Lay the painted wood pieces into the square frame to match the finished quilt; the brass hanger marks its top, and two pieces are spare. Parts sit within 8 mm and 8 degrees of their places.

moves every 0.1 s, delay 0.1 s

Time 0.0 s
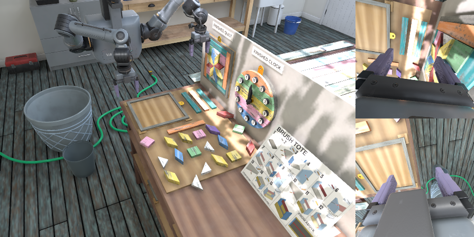C539 R435700544500600500408500460094e366621573 L533680620500600500592500540094e515607694

hold
R500499500 L500499500
R500497500e500497500 L500497500e500497500
R500493500e500493500 L500493500e500493500
R500490500e500489500 L500490500e500489500
R500487500e500486500 L500487500e500486500
R500484500e500483500 L500483500e501483500
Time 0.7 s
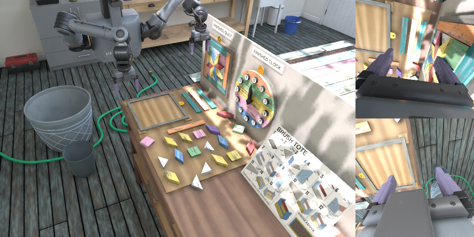C539 R435696544500600500408500460094e366616573 L533676620500600500592500540094e515602694

R500480500e500481500 L500480500e501481500
R500478500e500479500 L500478500e499479500
R500475500e500478501 L500476500e498477499
R500475500e501477501 L500475500e498477499
R500477500e501478501 L500477500e499478499
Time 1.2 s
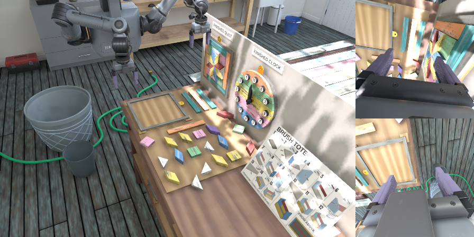C539 R435684544500600500408500460094e366605574 L533664620500600500592500540094e514591694

R500480500e500480500 L500480500e500480500
R500481500e500481500 L500481500e500480500
R500481500e500481500 L500480500e500480500
R500479500e500480500 L500479500e500480500
R500480500e500480500 L500481500e501481500
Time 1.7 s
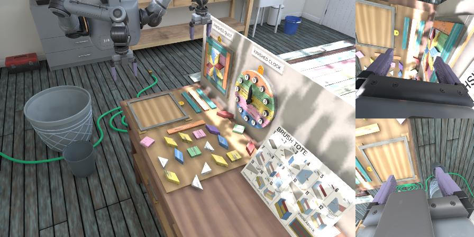C539 R435672544500600500408500460094e366593574 L533652620500600500592500540094e514579694

R500480500e500480500 L500480500e500480500
R500481500e500480500 L500480500e500480500
R500481500e500480500 L500481500e501480500
R500480500e500480500 L500480500e500480500
R500480500e500480500 L500480500e500480500
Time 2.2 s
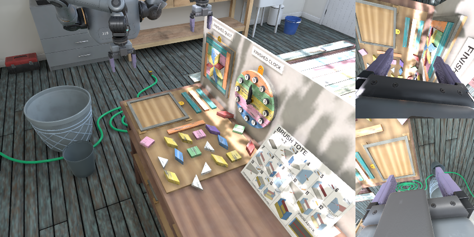C539 R435661544500600500408500460094e366582574 L533641620500600500592500540094e514568694

R500480500e500480500 L500480500e500480500
R500481500e500481500 L500481500e500480500
R500481500e500481500 L500481500e500480500
R500481500e500481500 L500481500e501481500
R500481500e500481500 L500481500e501481500
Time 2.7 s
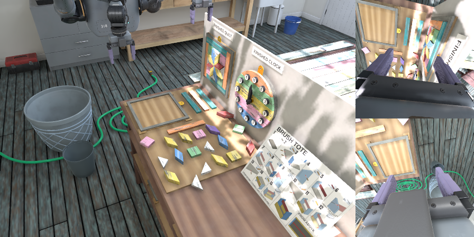C539 R435650544500600500408500460094e366571574 L533630620500600500592500540094e514557694

R500479500e500480500 L500479500e499480499
R500479500e500480500 L500479500e499480500
R500481500e500480500 L500481500e500480500
R500482500e500481500 L500482500e501481500
R500480500e500480500 L500480500e500480500
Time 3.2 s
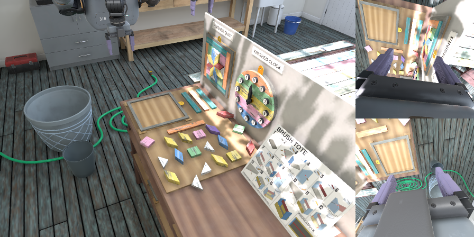C539 R435639544500600500408500460094e366560574 L533619620500600500592500540094e514546694

R500480500e500480500 L500480500e500480500
R500480500e500480500 L500480500e500480500
R500480500e500480500 L500480500e500480500
R500480500e500480500 L500480500e500480500
R500481500e500480500 L500481500e500480500
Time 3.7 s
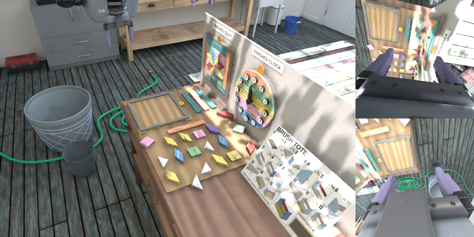C539 R435628544500600500408500460094e366549574 L533608620500600500592500540094e514535694

R500480500e500480500 L500480500e500480500
R500479500e500480500 L500479500e500480500
R500480500e500480500 L500480499e500480500
R500481500e500480500 L500480500e500480500
R500481500e500480500 L500481500e501480500
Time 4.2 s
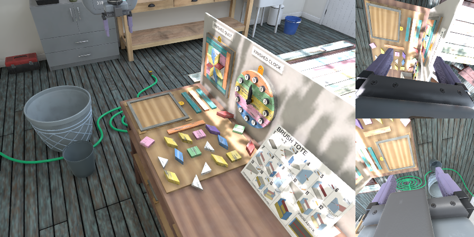C539 R435617544500600500408500460094e366538574 L533597620500600500592500540094e514524694

R500480500e500480500 L500481500e501480500
R500481500e500481499 L500481500e501480500
R500483500e500482498 L500483500e502481500
R500487500e500484498 L500487500e503484500
R500491500e500488499 L500491500e501489500
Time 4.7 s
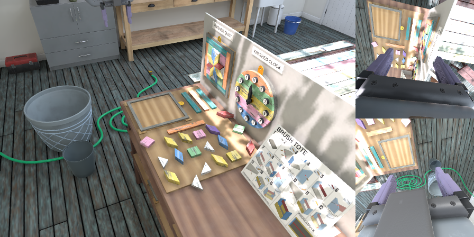C539 R435607544500600500408500460094e366528573 L533587620500600500592500540094e515514694

R500494500e500493500 L500494500e500494500
hold
R500498500 L500498500
hold
hold
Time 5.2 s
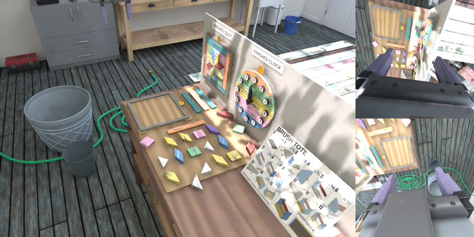C539 R435605544500600500408500460094e366526573 L533585620500600500592500540094e515512694

hold
B501500499
B506502493
B514505484
B524508474
B532510466
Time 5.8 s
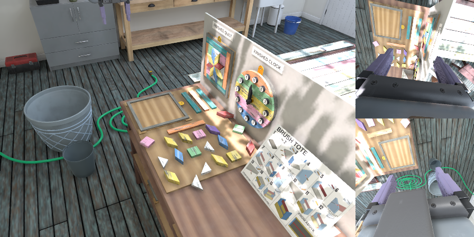C539 R433605540500600500407500463094e365526570 L534585613500600500593500537094e520512684

B539512458
B546513450
B552514443
B556516438
B560517434
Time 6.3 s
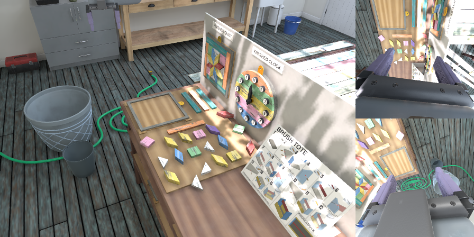C539 R423605516500600500402500481094e362526557 L536585568500600500598500519094e536512638

B563517431
B565518429
B566518428
B566518429
B563517431
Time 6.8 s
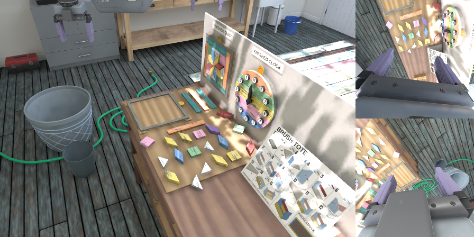C539 R399605482500600500401500511094e353526541 L522585499500600500599500489094e543512572

B560516434
B557515438
B552515444
B545513450
B538511457
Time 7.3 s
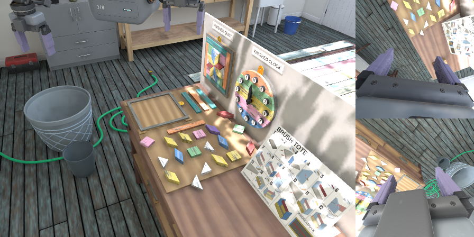C539 R375605463500600500405500531094e342526530 L499585454500600500595500469094e534512516

B531510465
B524508474
B515505483
B507502493
hold
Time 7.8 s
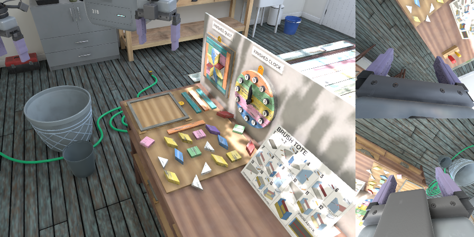C539 R362605455500600500409500541094e338526526 L484585433500600500591500459094e527512496

hold
hold
hold
hold
L501501500
L505504498500501500500
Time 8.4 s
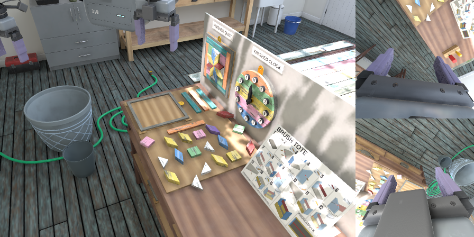C539 R363605456500600500409500541094e338526526 L485585434500600500591500459094e528512496

L510509496500502500500
L516515495500503500500
L522522495500505500500
L528528495500506499500e514511500
L532535495500507499500e516513500
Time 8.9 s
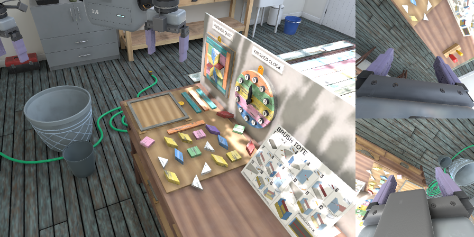C539 R363605455500600500409500541094e338526526 L497597431501600500587500451094e533517495

L534541497501509500500e519517499
L536548501501511500500e521521498
L537555505501512499500e523524499
L536561511502513500500e523527499
L532566516502514501500e523529500
